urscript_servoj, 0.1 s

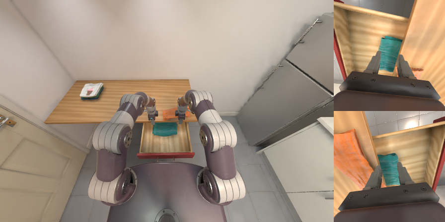R joints -10 51 29 65 0 36 -81, 526 -111 880, -1 0 -100, -100 -2 1, 44. L joints -9 45 41 55 1 38 -81, 522 112 879, -1 -1 -100, 100 1 -1, 46. Torso joints 786. Base. Head 0 52. Camera 19 0 1655, 62 0 -79, 0 -100 0
servoj([-0.1682, 0.8886, 0.4994, 1.1309, -0.0037, 0.6269, -1.4201]) # right
rq_move(136) # right
servoj([-0.1614, 0.7924, 0.7212, 0.9623, 0.0144, 0.6692, -1.4064]) # left
rq_move(130) # left
set_torso([0.786])
set_base([0.000, 0.000, 0.0000])
set_head([-0.0010, 0.9062])

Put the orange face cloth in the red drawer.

servoj([-0.1463, 0.9342, 0.4472, 1.0642, -0.0069, 0.6989, -1.4390]) # right
servoj([-0.1526, 0.8529, 0.6532, 0.8937, 0.0127, 0.7442, -1.4130]) # left
set_base([0.000, 0.000, -0.0001])
